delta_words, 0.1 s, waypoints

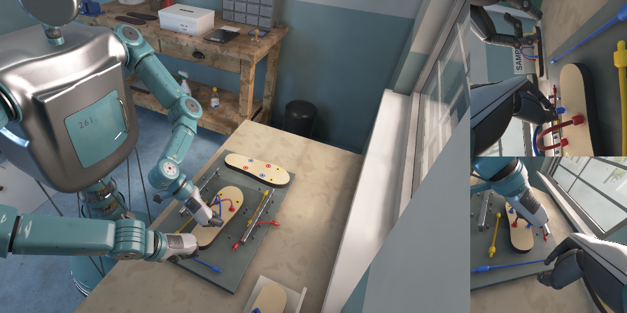R -114 722 423, -5 99 15, 95 0 31, 9, tips 15 30 124, 16 64 125, 6 43 74. L -26 744 565, 58 74 35, -48 -3 88, 0, tips 15 -38 125, 16 -54 126, 7 -44 73. Base. Camera 817, 2 65 76, 100 -3 0

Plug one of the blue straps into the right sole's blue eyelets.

R right 1 tipaway 0 close 1t500500500i499499500m501500500 L right 1 down 1 away 1 tipnear 1 tipleft 3t502483494i503515494m500500497 B500500500
